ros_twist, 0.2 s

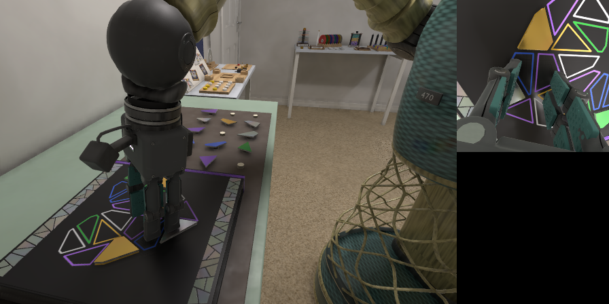R 811 194 852, 14 1 -99, 50 -87 7, 41. Camera 743 477 1110, -13 -86 -50, -99 15 0

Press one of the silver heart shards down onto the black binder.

twist: {linear: {x: -0.003, y: 0.000, z: -0.050}, angular: {x: 0.00, y: 0.00, z: 0.00}}
gripper: {position: 0.041}
